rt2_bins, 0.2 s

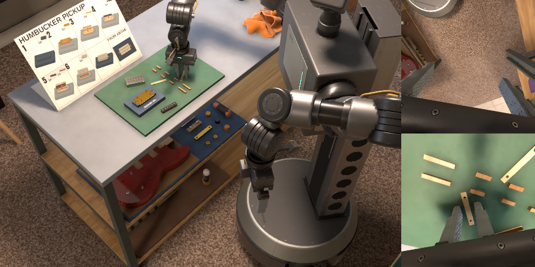R 472 -290 25, 0 0 -100, 94 -35 0, 22. L 349 435 294, 0 0 -100, 0 100 0, 110. Camera 546 1049 1301, -6 -63 -78, -99 13 -3

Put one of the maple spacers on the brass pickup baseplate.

0 128 128 127 128 128 128 204 128 128 128 128 128 128 0
